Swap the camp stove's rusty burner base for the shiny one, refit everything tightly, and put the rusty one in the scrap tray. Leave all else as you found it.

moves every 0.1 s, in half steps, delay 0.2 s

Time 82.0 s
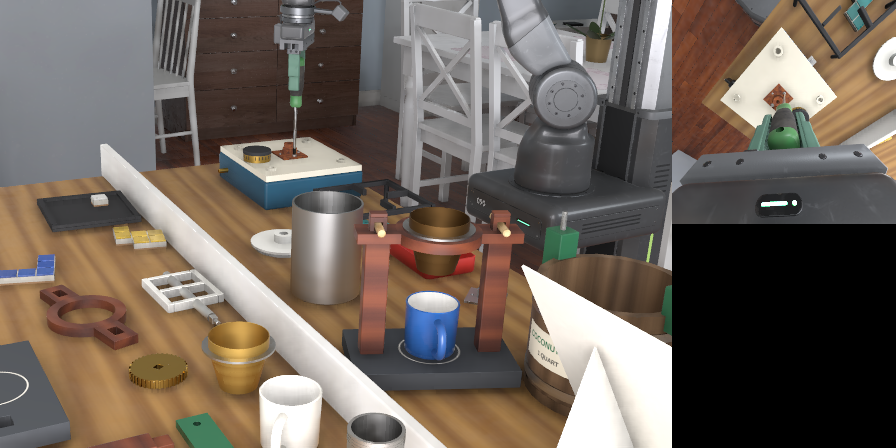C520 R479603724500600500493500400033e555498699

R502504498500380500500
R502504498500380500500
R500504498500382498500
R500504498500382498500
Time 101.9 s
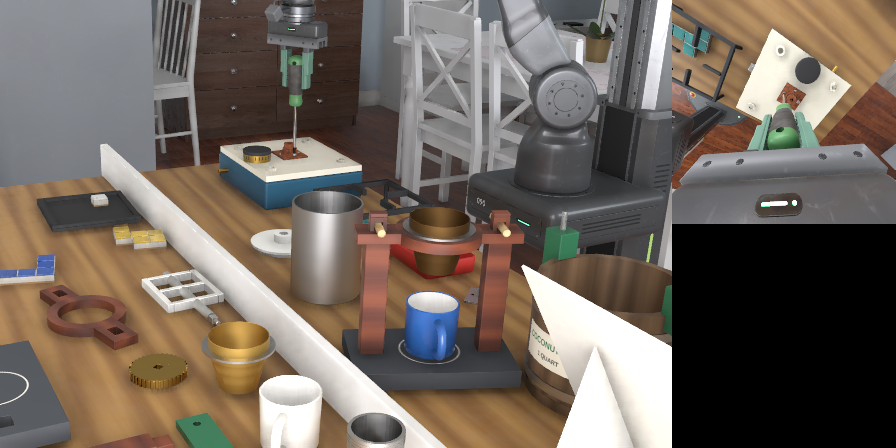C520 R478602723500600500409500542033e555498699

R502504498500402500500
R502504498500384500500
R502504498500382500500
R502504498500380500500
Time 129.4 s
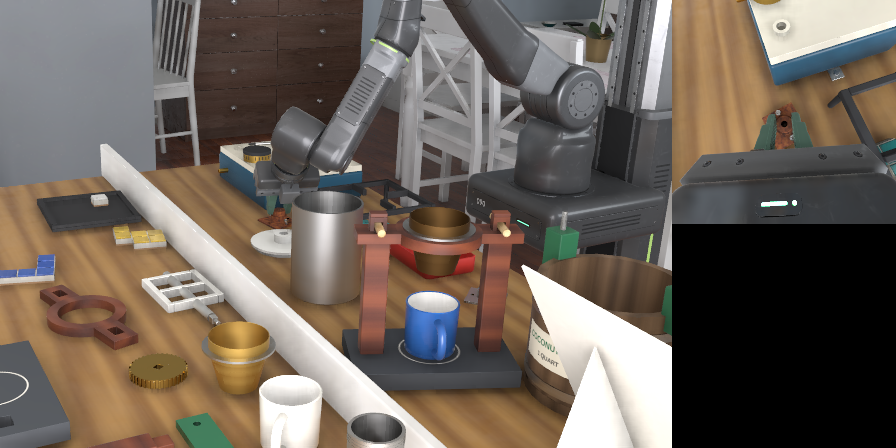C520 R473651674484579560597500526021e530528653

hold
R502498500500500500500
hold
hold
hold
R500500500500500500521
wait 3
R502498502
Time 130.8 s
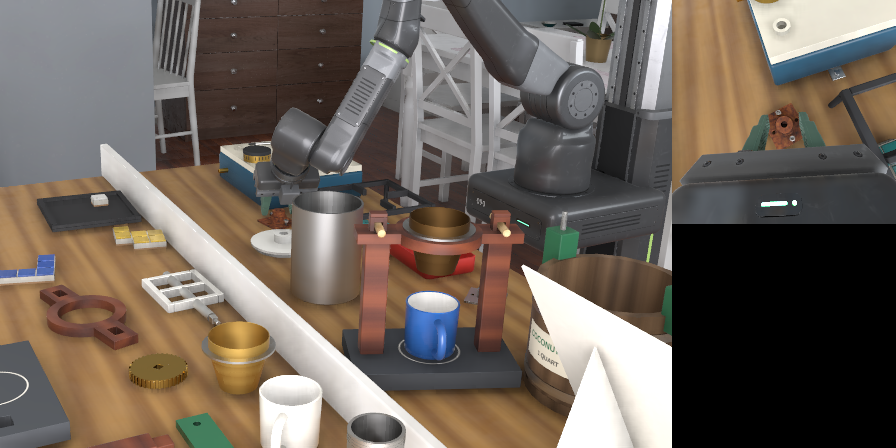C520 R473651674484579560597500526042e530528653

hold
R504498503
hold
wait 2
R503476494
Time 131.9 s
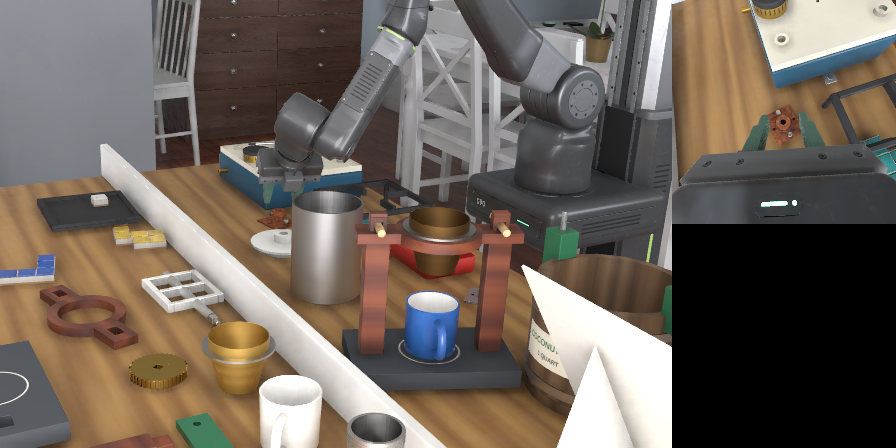C520 R474644673483579559596501527042e535522653

R584482428494462497500
R586486428494462497503
R588488428496462499500
R588490426496464499500
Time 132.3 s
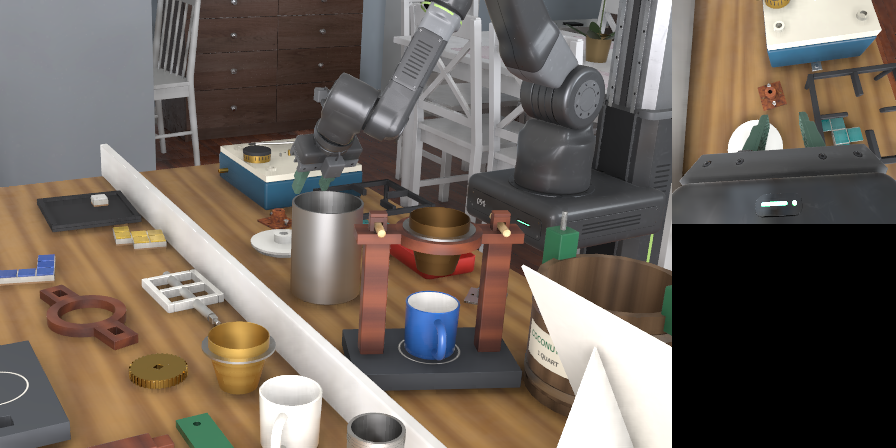C520 R490634658471581551588501548042e552510650

R588494426496464499500
R588498426498462502505
R588500426500462502500
R588502426500462502500
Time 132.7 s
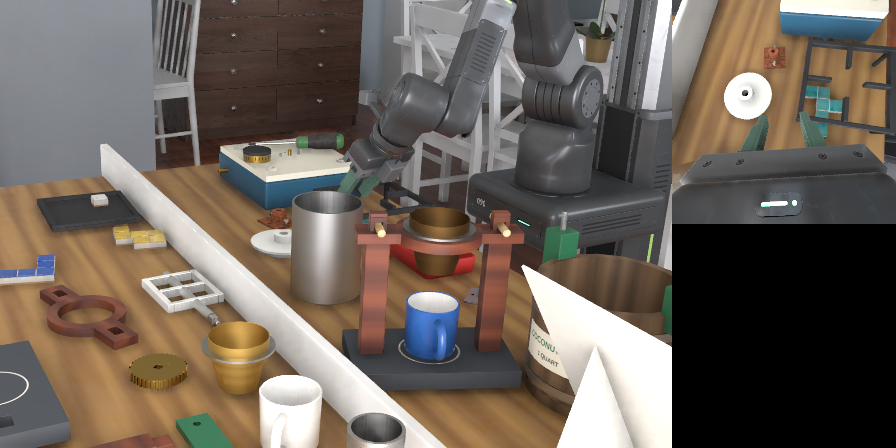C520 R509632642459582540571502570045e567504646

R589502424499462504500
R589504424501464506500
R588506426503464507500
R588508426503464507500
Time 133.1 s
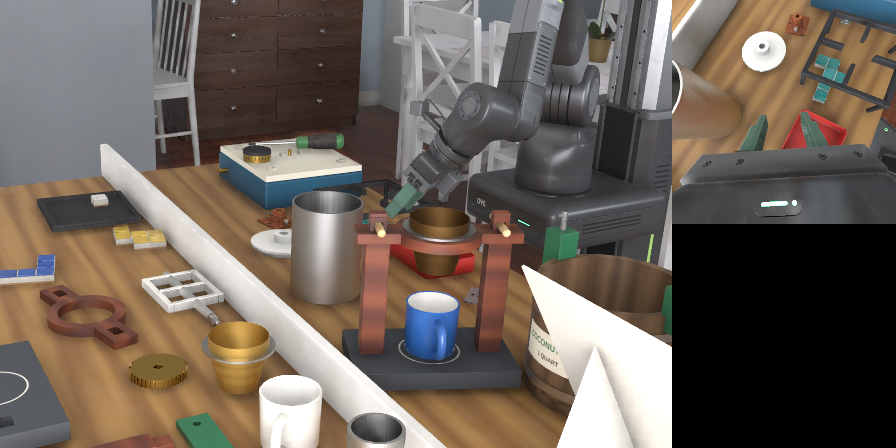C520 R528632625447581526548503588047e582502640

R588508426503464507500
R586508428505464509503
R577508434505468509500
R565508444505474509500
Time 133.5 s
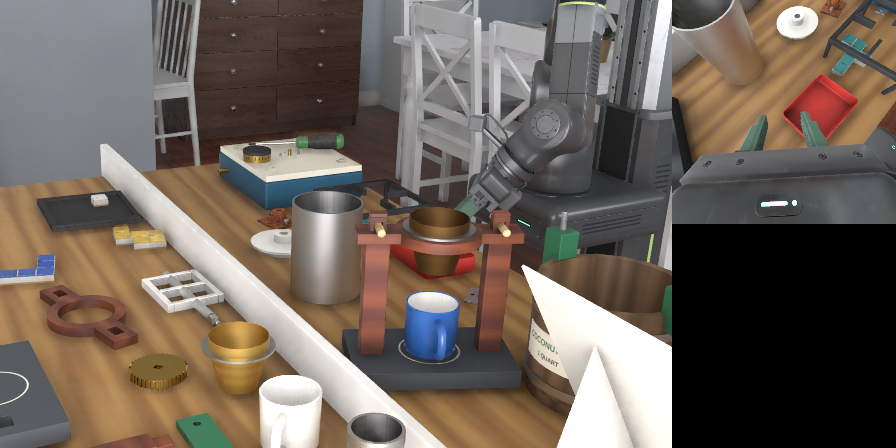C520 R547633609437577513523503597047e596504633

R548506458503480507500
R533504471501486504500
R517502487
R505500497500498500500
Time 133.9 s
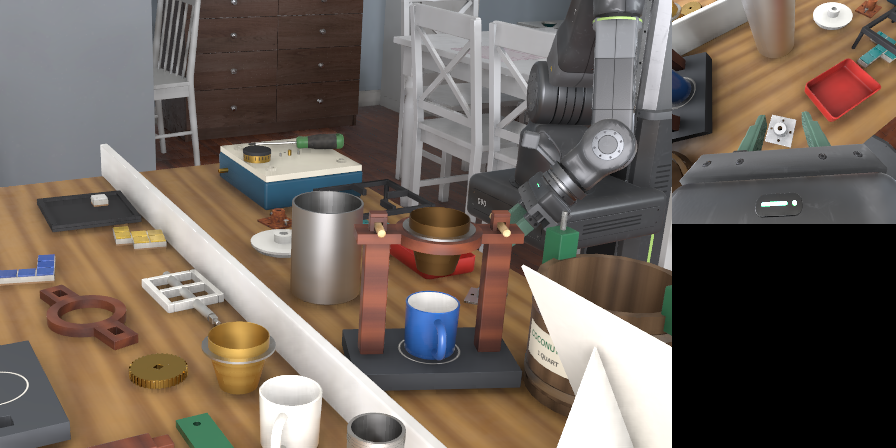C520 R562635597431572502503500600050e607508627

hold
hold
hold
hold
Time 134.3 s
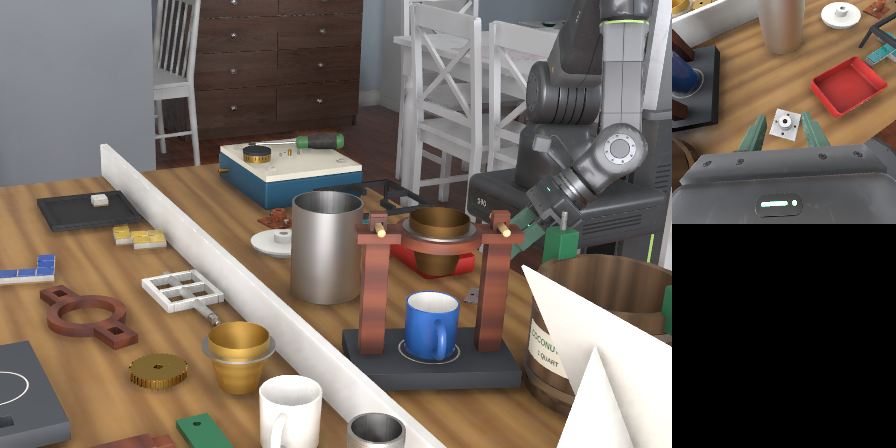C520 R564635595430571500500500600050e609509626

hold
R498498502
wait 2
R500500502
hold
R498502502500500500496
R495520503
R491542503500500500492
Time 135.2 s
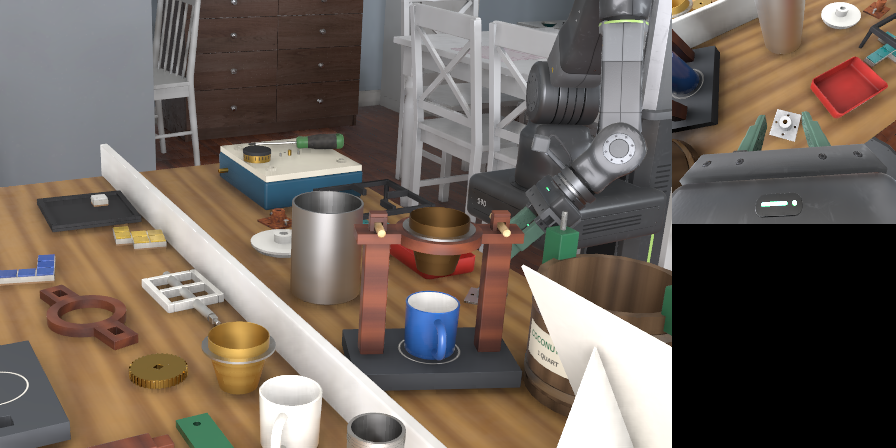C520 R564635595430571500500500600050e609509626

R488554500
R486556500
R484546501
R486532501
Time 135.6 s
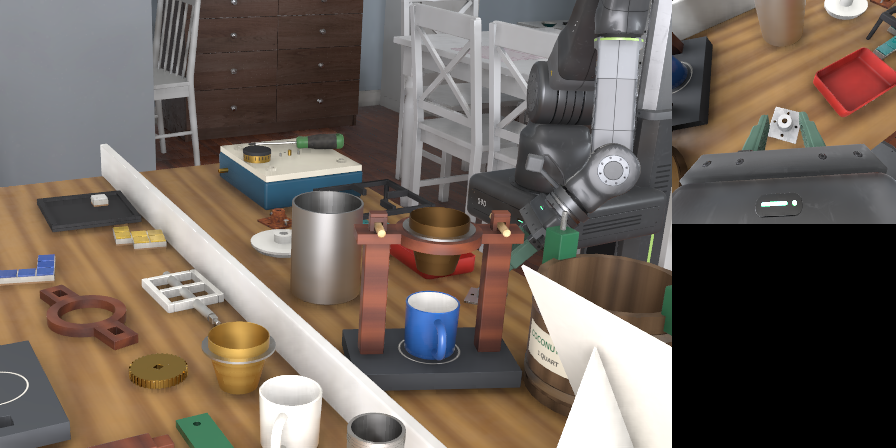C520 R562645595430571500500499600042e607514620

R489516502
hold
hold
R502498502500500500460
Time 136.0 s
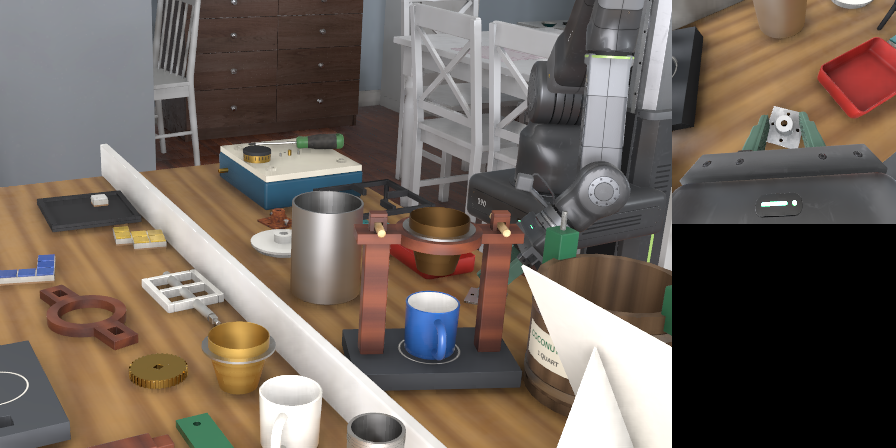C520 R559651595430571500500500600042e603521614

R500498502500500500460
R500498502498500500460
hold
R500498502500500500478
hold
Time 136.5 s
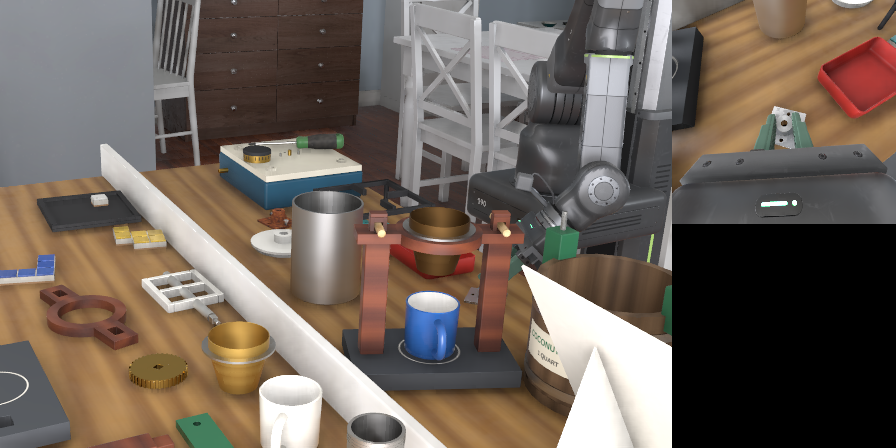C520 R559651595430572500500500600022e603520614

hold
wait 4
R500474502
R499446506
R490424521500502500500
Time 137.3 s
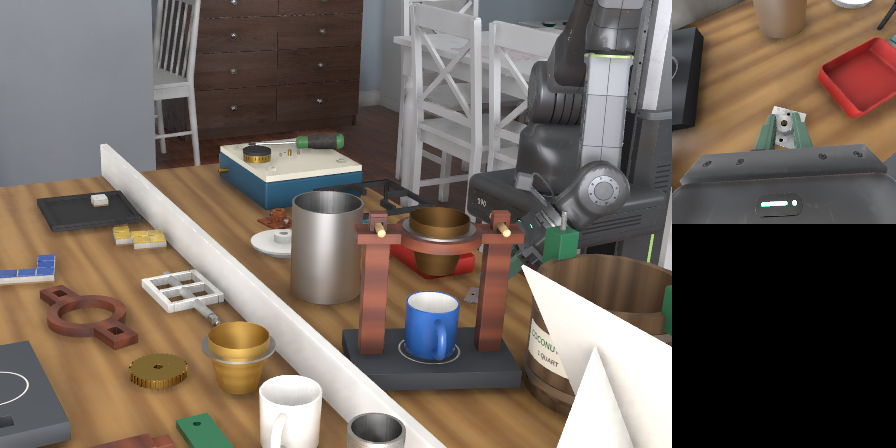C520 R559651595430571500500500600021e603520614

R477418541500504500500
R458430568500510498500
R444450588500516498500
R438462597498518498500
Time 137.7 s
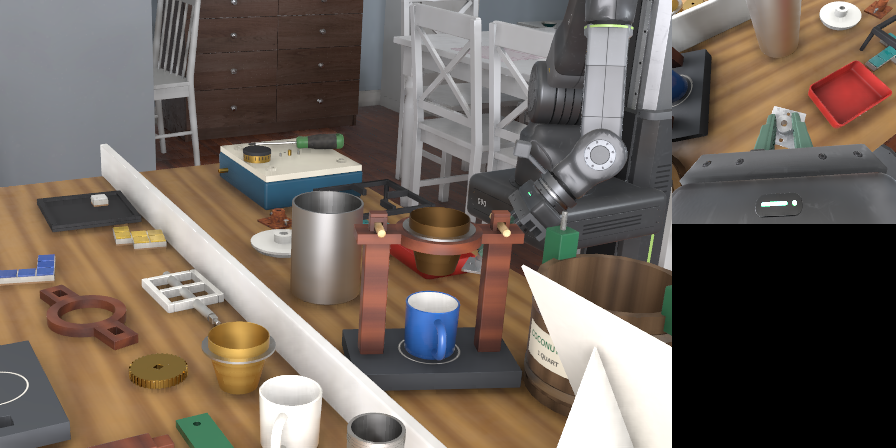C520 R557636599430572501501500600021e603508627

R438464601500516498500
R437468603500516500500
R437474603500516500500
R435480604500516500500
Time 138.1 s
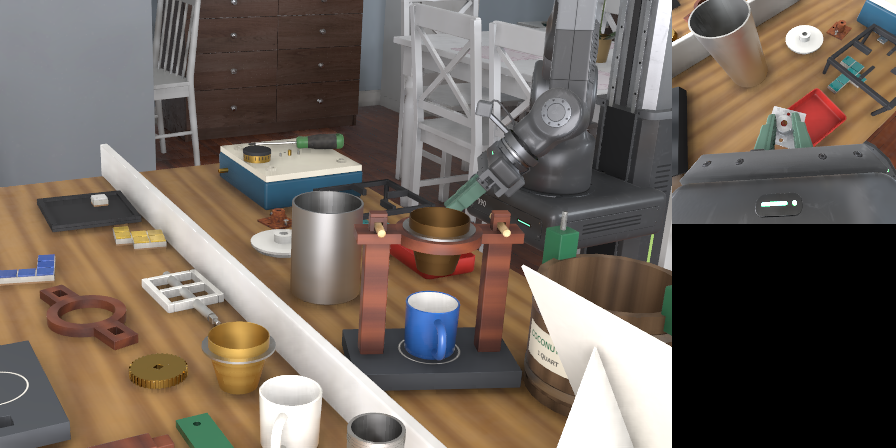C520 R546628616432573507511500599021e594499643

R435484604500516500500
R435488604500516500500
R437488605500516500500
R437490605502516500500
